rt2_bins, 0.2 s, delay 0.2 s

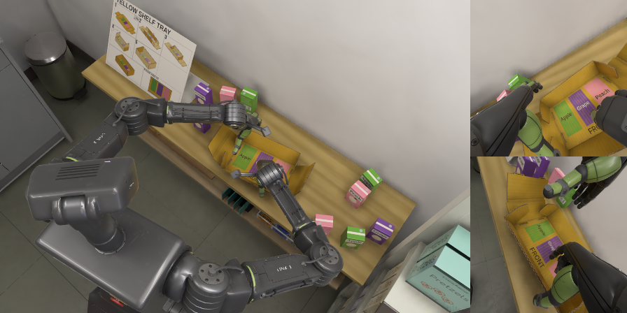R 487 -142 838, -14 -7 -99, 88 44 -16, 54, tips 15 -1 124, 15 94 125, 6 43 74, -10 40 66, -21 39 59. L 568 -35 920, -25 1 -97, -97 0 25, 96, tips 13 36 107, 21 -130 107, 4 -130 108, -12 -130 105, -30 -124 85. Base. Camera -56 -364 2116, 41 24 -88, 49 -87 -1

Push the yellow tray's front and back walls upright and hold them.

0 128 128 119 128 126 127 112 128 128 128 128 128 128 128 128 128 128 128 128 128 128 128 134 129 116 128 131 116 0 128 128 128 128 128 128 128 128 128 128 128 128 128 128 128 128 128 128
